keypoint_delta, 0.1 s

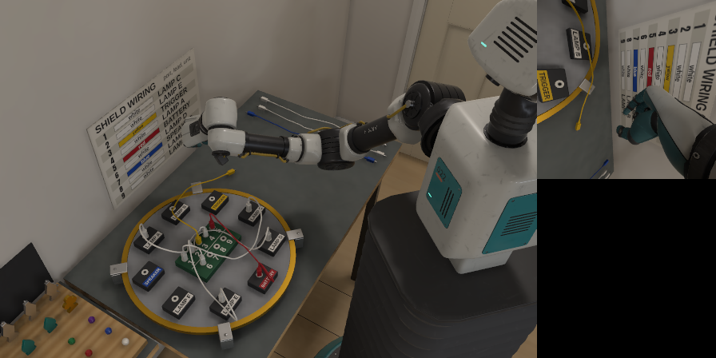R -176 949 1042, 19 79 59, -97 23 0, 13, tips 15 27 125, 15 67 125, 6 43 75, -10 41 66, -22 39 59. Base. Camera 1142, 0 72 69, 100 0 0

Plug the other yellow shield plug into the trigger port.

R495510518527495487528495500t500500500i500500500m500500500r500500500l500500500 B500500500
